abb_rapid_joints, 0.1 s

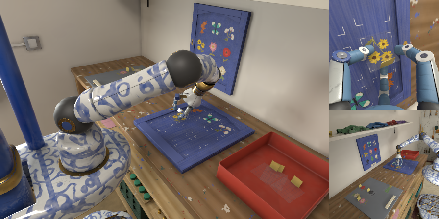R joints 40 61 60 89 -25 63 -34, 537 77 47, -18 44 -88, 63 74 24, 44, tips 0 -30 146, 26 15 146, -26 15 147. Torso joints 494. Base. Camera -36 -562 593, 51 68 -53, 81 -58 3
MoveAbsJ [40.4,60.6,59.6,89.0,-24.6,62.7,-34.2], vmax, fine, tool0;
g_MoveTo 44.3;
Set_thumb [0.0,-30.3,146.1];
Set_index [26.1,15.4,146.3];
Set_middle [-25.9,14.8,146.7];
Set_torso [494.0];
Set_base [0.0,0.0,0.0];

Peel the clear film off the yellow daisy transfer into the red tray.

MoveAbsJ [36.5,56.2,57.2,91.5,-29.2,60.6,-31.8], vmax, fine, tool0;
g_MoveTo 44.4;
Set_index [26.2,15.4,146.3];
Set_middle [-25.3,14.9,146.8];
Set_base [0.0,0.1,0.0];
